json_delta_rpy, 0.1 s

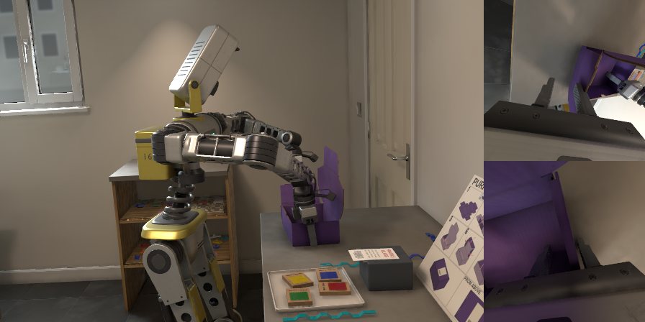R 434 -32 15, 13 5 -99, 26 -96 -1, 49. L 355 267 100, 15 -47 -87, 26 -83 49, 38. Base. Camera 613 -1615 565, -24 96 -18, 97 23 -6

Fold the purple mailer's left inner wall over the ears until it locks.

{"right": {"grip": 0.46}, "left": {"position": {"x": 3.3, "y": -9.7, "z": 4.3}, "rotation": {"roll": 1.3, "pitch": 0.2, "yaw": 0.2}, "grip": 0.48}}
